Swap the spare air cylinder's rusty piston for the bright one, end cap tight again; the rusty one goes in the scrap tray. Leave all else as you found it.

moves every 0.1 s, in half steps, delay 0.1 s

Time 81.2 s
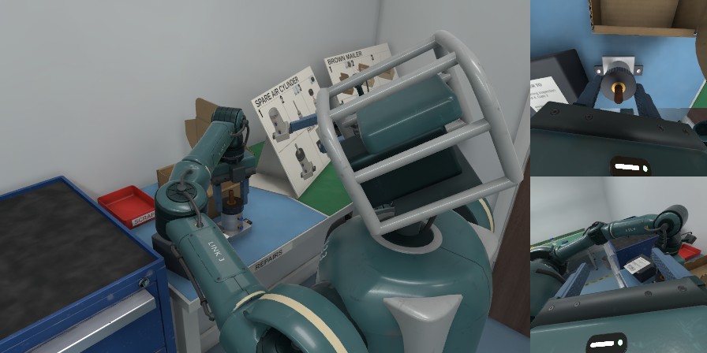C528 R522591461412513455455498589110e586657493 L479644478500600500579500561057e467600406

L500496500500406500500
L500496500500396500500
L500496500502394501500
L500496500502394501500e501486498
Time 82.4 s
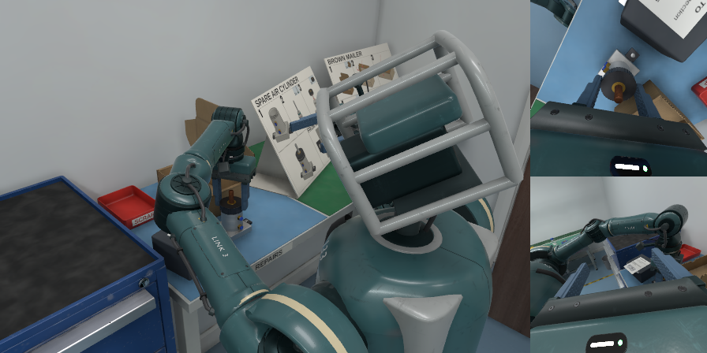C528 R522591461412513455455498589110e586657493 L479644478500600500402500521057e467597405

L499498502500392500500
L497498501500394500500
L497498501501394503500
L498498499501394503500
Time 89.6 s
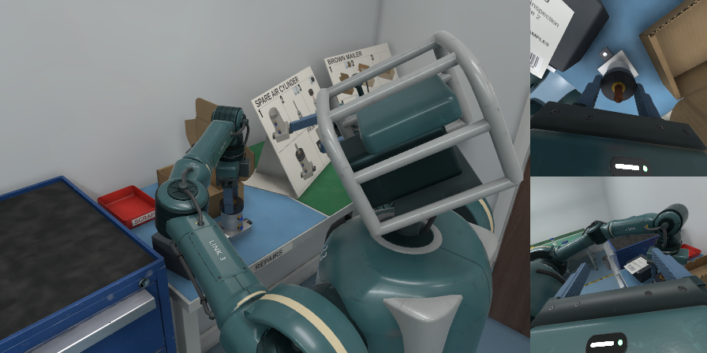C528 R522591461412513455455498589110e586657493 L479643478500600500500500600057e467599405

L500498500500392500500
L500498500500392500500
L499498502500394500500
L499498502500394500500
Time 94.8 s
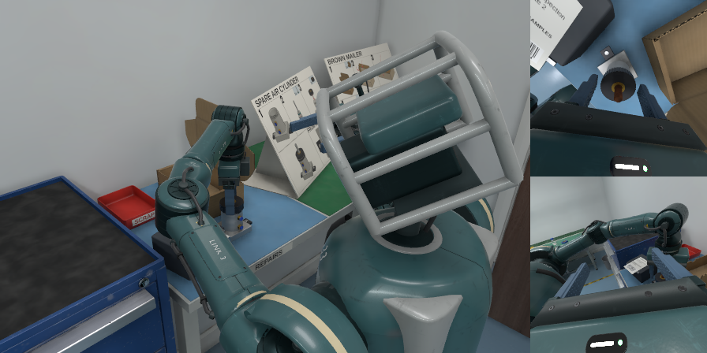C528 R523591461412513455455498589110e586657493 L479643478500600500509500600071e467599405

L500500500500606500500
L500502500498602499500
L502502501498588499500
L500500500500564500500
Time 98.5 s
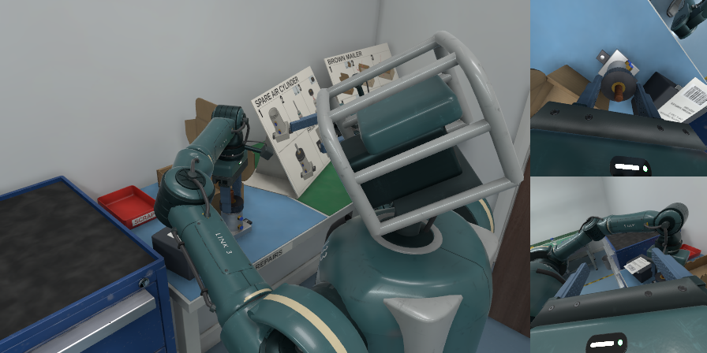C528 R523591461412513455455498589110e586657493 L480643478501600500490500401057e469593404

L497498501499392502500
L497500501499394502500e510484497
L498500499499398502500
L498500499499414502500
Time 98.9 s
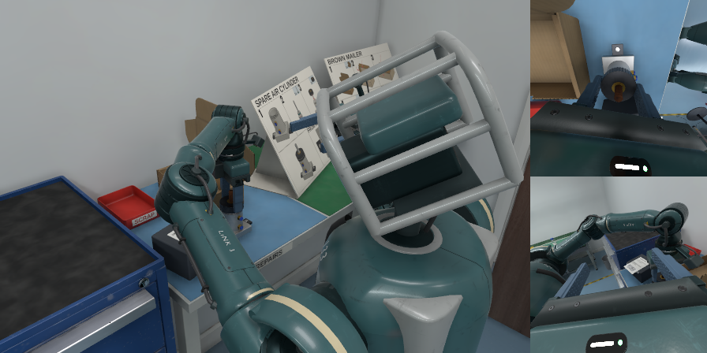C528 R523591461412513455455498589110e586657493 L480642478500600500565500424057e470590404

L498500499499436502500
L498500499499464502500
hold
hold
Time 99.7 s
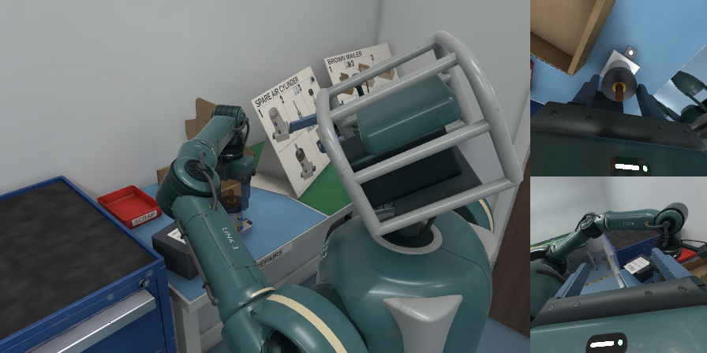C528 R522591461412513455455498589110e586657493 L479642478500600500590500456066e471589404

L500500500500500500505
L500500500500518500500
L500500500500544500500
L500500500498570499500
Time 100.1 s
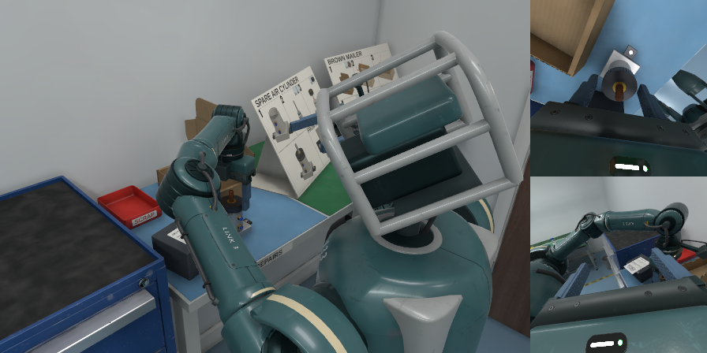C528 R523591461412513455455498589110e586657493 L479642478499600500585501447071e470590404

L500500500498592499500
L502500501500602500500
L500500500500606500500
L500500500500606500500
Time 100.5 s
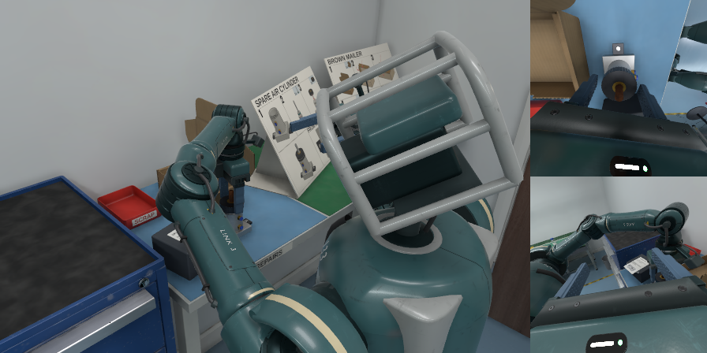C528 R523591461412513455455498589110e586657493 L479642478500600500531500405071e469592404

L500502500500606500500
L500500500500608500500
L500500500500606500500
L500500500498606499500
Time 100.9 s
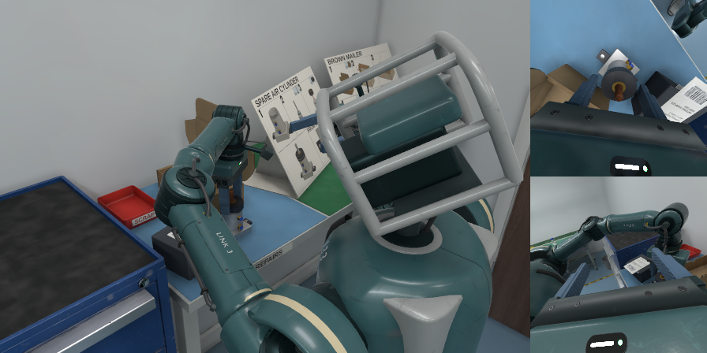C528 R523591461412513455455498589110e586657493 L479642478500600500452500412071e468594404

L500500500498606499500
L500500500500606500500
L500500500500606500500
L500500500500606500500
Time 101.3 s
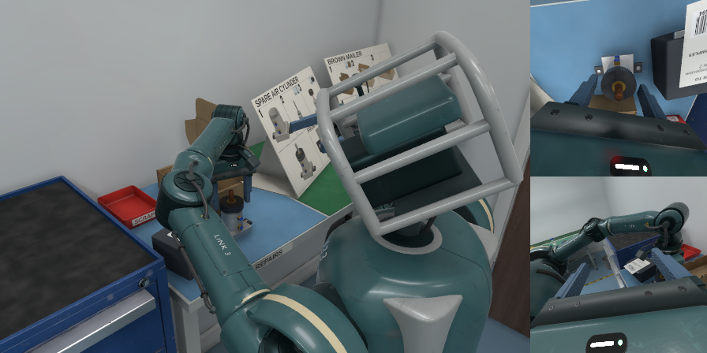C528 R523591461412513455455498589110e586657493 L479643478500600500403500474071e468596405

L500500500500606500500
L500500500500606500500
L500500500500606500500
L500500500500606500500
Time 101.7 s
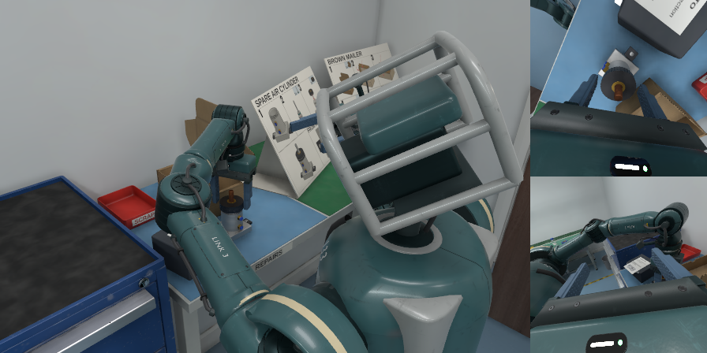C528 R523591461412513455455498589110e586657493 L479643478500600500414500551071e467597405

L500500500500608500500
L500500500500606500500
L500502500498606499500
L500502500498606499500
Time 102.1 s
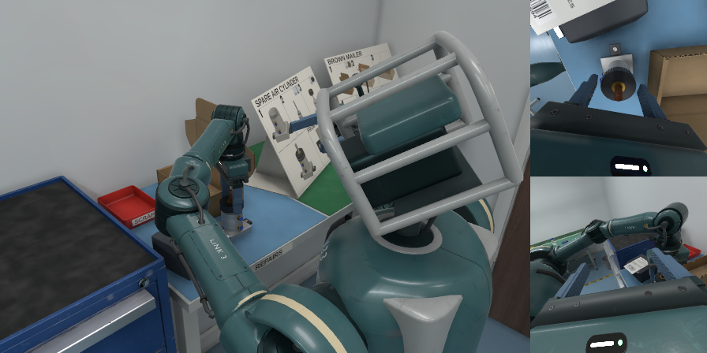C528 R523591461412513455455498589110e586657493 L479643478500600500469500595071e467598405

L500500500500608500500
L500500500500606500500
L500500500500606500500
L501500503500594500500
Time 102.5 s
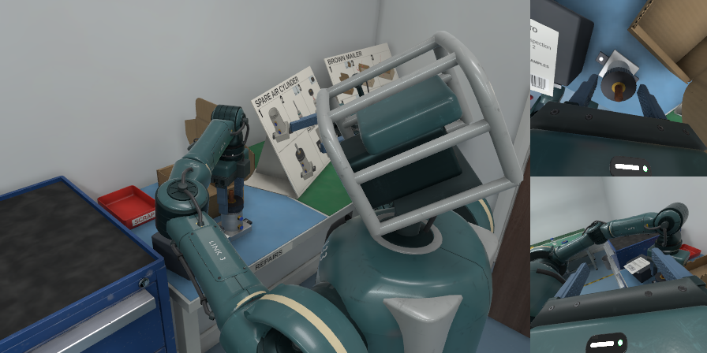C528 R523591461412513455455498589110e586657493 L479643478500600500547500588071e467600405

L500500500500576500500
L500500500500550500500
L500500500499522502500
L500500500
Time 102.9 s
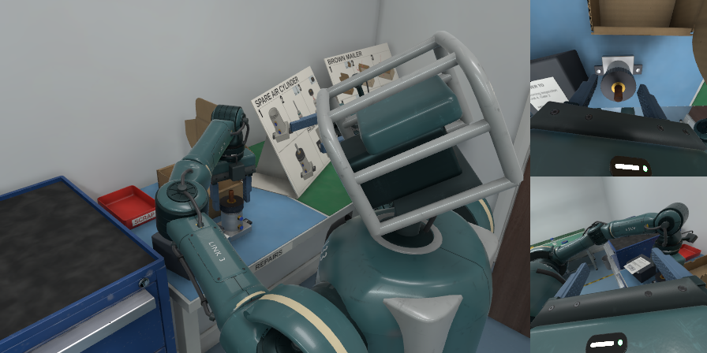C528 R523591461412513455455498589110e586657493 L479643478500600500588500548071e467600406

L500500500500500500460
L498500499500498500460
L500500500500498500460
L500500500500500500460
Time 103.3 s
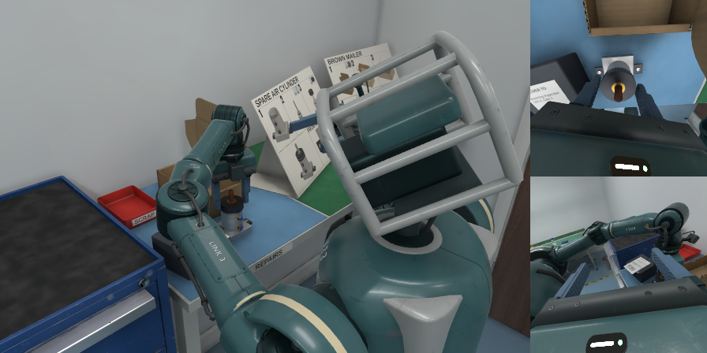C528 R523591461412513455455498589110e586657493 L479643478500600500589500546058e467600406

L501500498500500500490
L501500498500484500490
L501498498500456500490
L501496498500428500500
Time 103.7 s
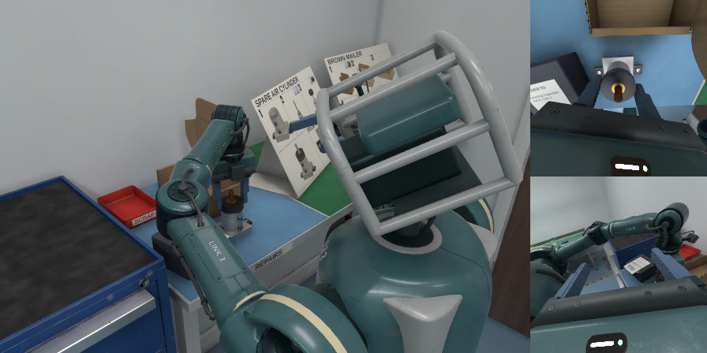C528 R522591461412513455455498589110e586657493 L479643478500600500586500550057e467600406

L501496498500408500500
L503496499500396500500
L503496499500394500500
L503496499502394501500
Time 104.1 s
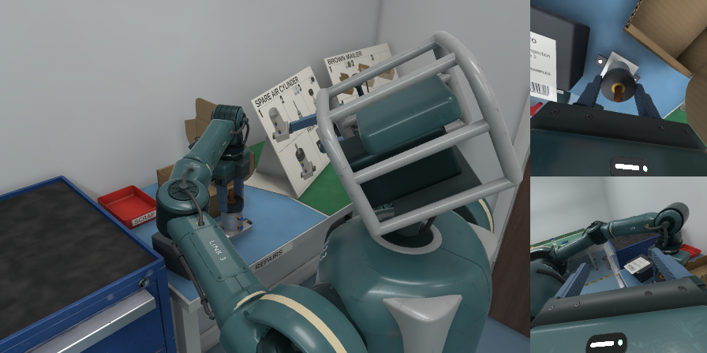C528 R522591461412513455455498589110e586657493 L479643478500600500529501596057e467599406

L502496501502394501500e501486496
L502496501502394501500
L504496501502392501500
L503496503502394501500
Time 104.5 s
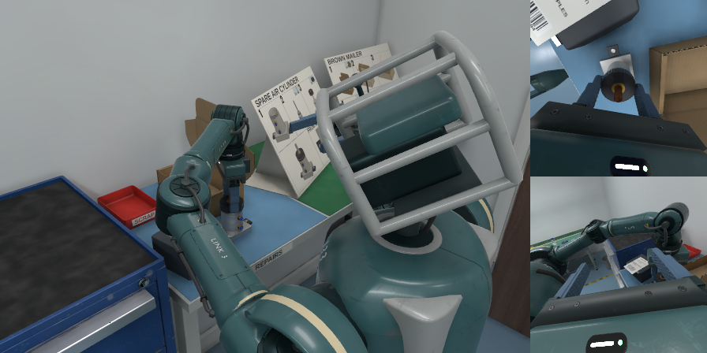C528 R522591461412513455455498589110e586657493 L479643478500600499450501587057e468597405

L501496503502396501500
L501496503502394501500
L500496504502394501500
L500496504502392501500
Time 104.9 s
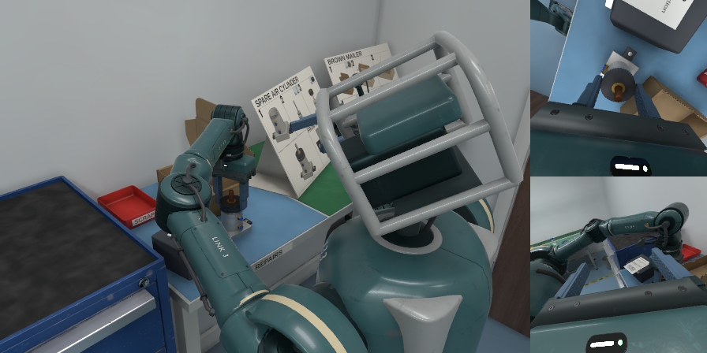C528 R522591461412513455455498589110e586657493 L479643478500600499403501525057e468596405

L500496504501392503500
L499496504501394503500
L499496504501394503500
L499496504501392503500
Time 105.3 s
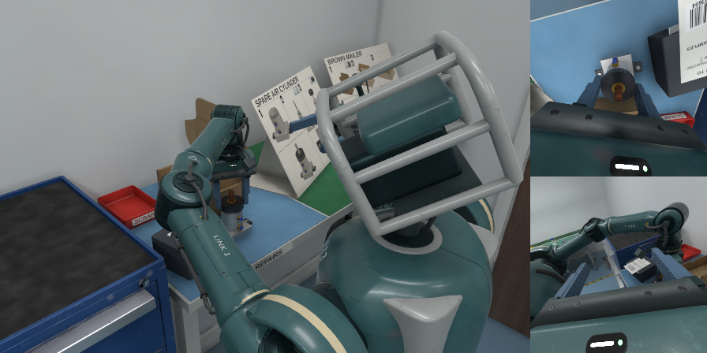C528 R522591461412513455455498589110e586657493 L480642478501600499410501456057e468595405

L497496503501394503500
L497496503500392504500
L497496503500392504500
L495496502499392502500
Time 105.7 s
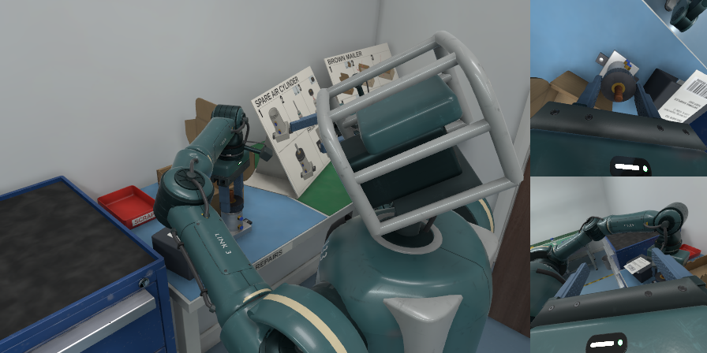C528 R523591461412513455455498589110e586657493 L480642478501600500481500402057e469593404

L496496500499394502500
L496496500499392502500
L496498500499392502500
L496500499499404502500
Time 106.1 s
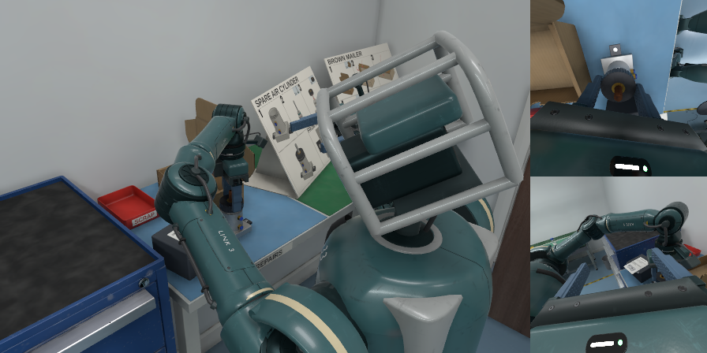C528 R523591461412513455455498589110e586657493 L480642478500600500558500418057e470591404

L496500499500424500500
L496498499500450500500
L496494499
L497494497499496502500
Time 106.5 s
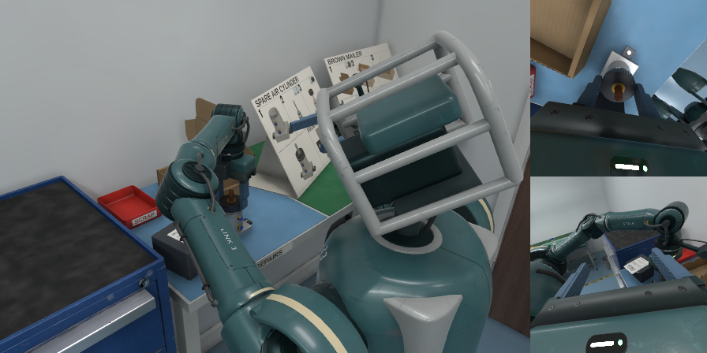C528 R523591461412513455455498589110e586657493 L480642478501600500589500454057e470590404

L501496498
hold
hold
hold
R495506502499502497500 L500492500
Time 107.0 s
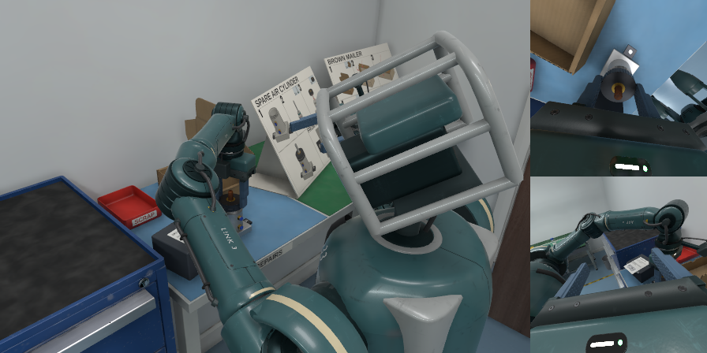C528 R522591461412513455455498589110e586657493 L479641478500600500590500456057e470589404

R486514507500506494500 L500480500
R477524514503512486500 L500460500
R468534520504516480495 L499446497
R461542521503520477500 L493446486
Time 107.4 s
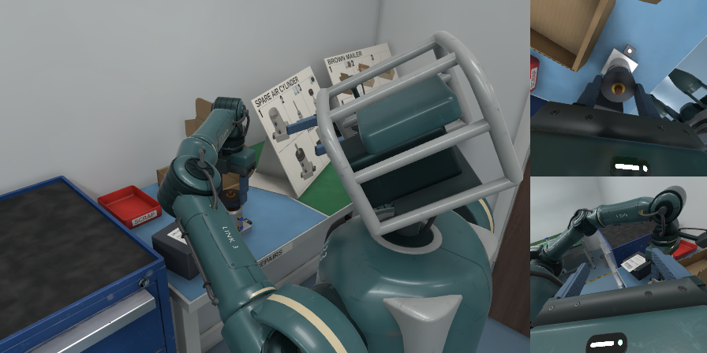C528 R519595463410520461460501592110e588655494 L479635478500600500590500456057e472587404

R456546523503522475485 L483450472500502500500
R458542520505520478500 L473466448498504499500e461464452
R460538518504518480479 L462482429500506500500
R461536517503516482500 L453496414500506500500
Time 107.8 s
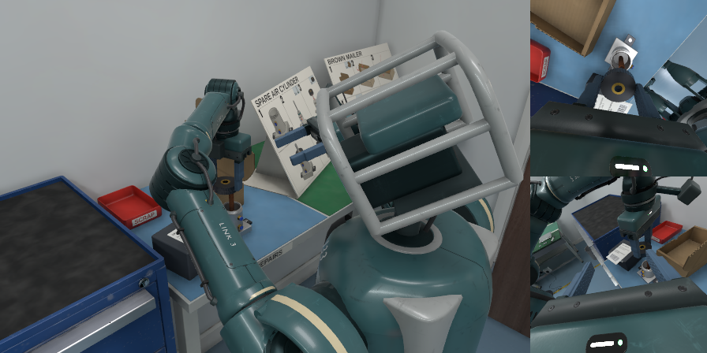C528 R510605468410536475475504597087e590650497 L475626470500600500589500454057e464579394

R460534514505516483479 L452502410498506499500
R461538517505518483500 L456504416498506499500
R461540517503520482488 L463504427498506499500
R460544518504522480500 L474502451
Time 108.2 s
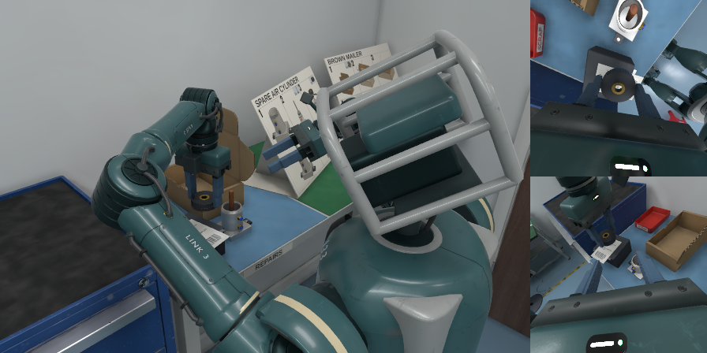C528 R501613471414549487488504599057e585646498 L465626451500600501586500450057e451577376

R461548523506522479497 L485500472500502500500
R461550523506522481500 L494500489500502500500
R461548517504520484500 L497500497
R465540512503514488500
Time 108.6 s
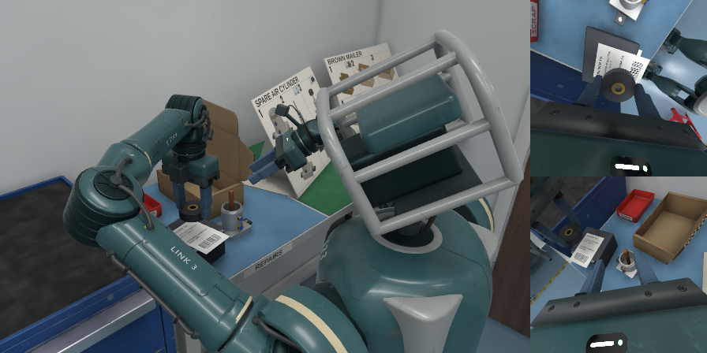C528 R493622475420560501503502600051e580644499 L463626445500600500585500448057e449577372

R473530508501506492500
R481518505
R489510500
hold
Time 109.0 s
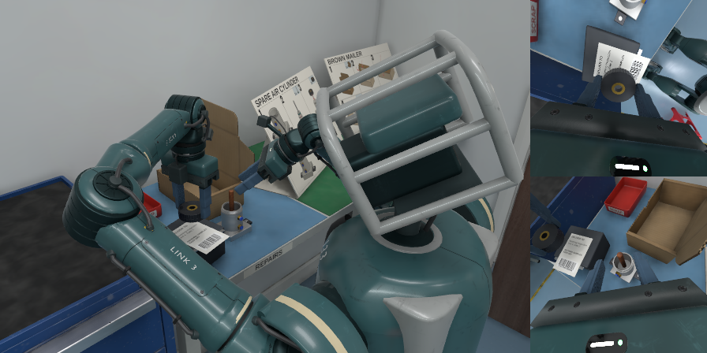C528 R486629477425565507509500600051e575645498 L462627445500600500585500448057e449577372

hold
hold
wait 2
R495506502502502501496
R490514503502502501487
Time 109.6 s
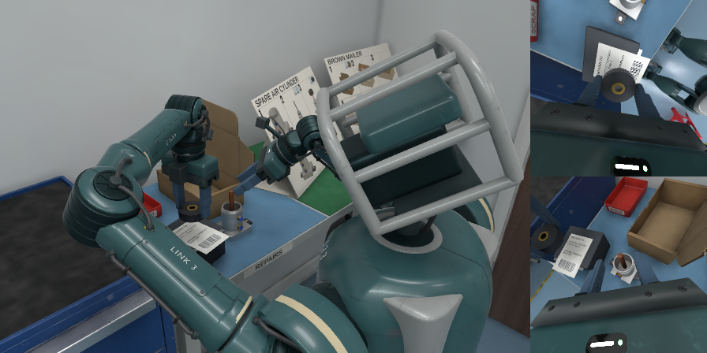C528 R486630477424565507509500600051e575646498 L462627445500600500585500448057e449577372

R484524502
R478532506500500500491
R478532506
R479528504500500500496
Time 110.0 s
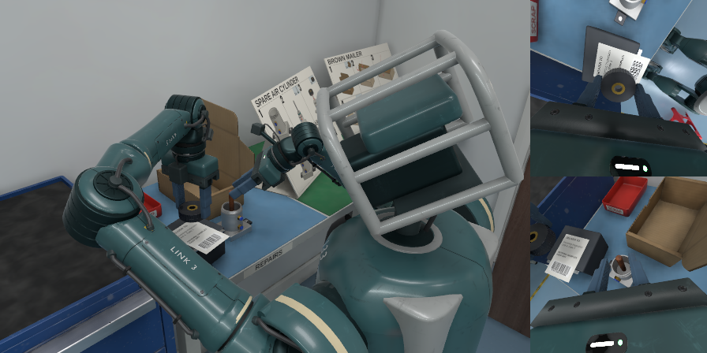C528 R482636478424565508510500599030e575649496 L462627445500600500585500448057e449577372

R484518502
R491510501
R496504500
hold
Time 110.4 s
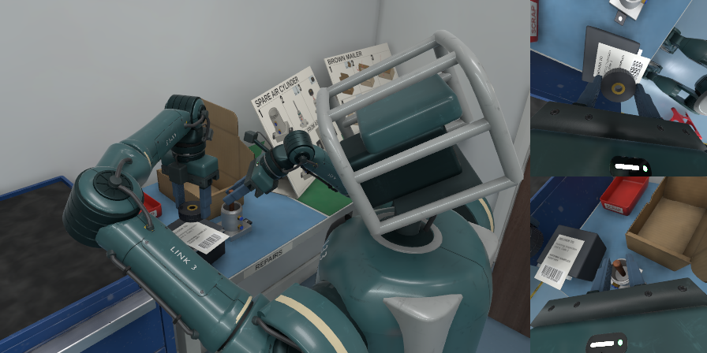C528 R479639479424565508510500600026e574650496 L462627445500600500585500448057e449577372

hold
R502500501499500502474
hold
R500500500500500500500
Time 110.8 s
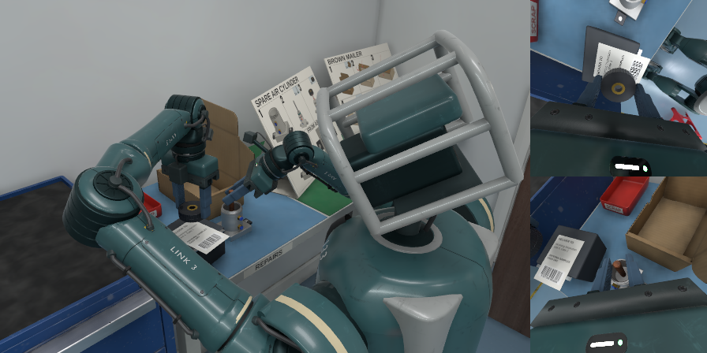C528 R479639479424565508510500599016e575650496 L462627445500600500585500448057e449577372

hold
hold
hold
R500490500
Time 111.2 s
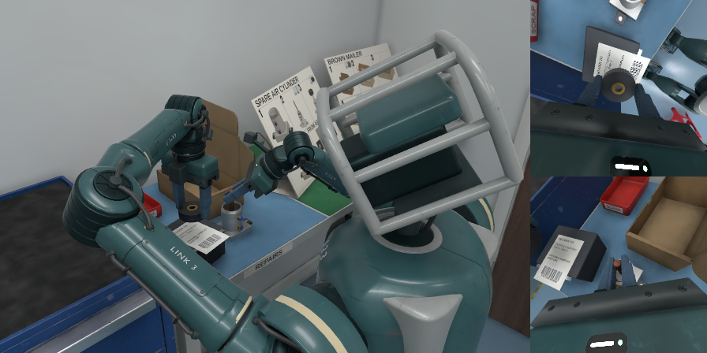C528 R479639479424565508510500599011e574650496 L462627445500600500585500448057e449577372

R500476500
R500458500
R500442500e469472507
R498430499
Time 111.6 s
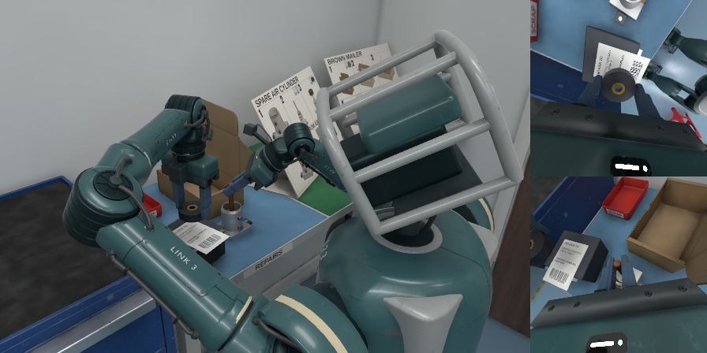C528 R479631479424565508510500600011e570646497 L462627445500600500585500448057e449578372

R493426501
R474432507502502501500
R452448511
R428464518500504500500
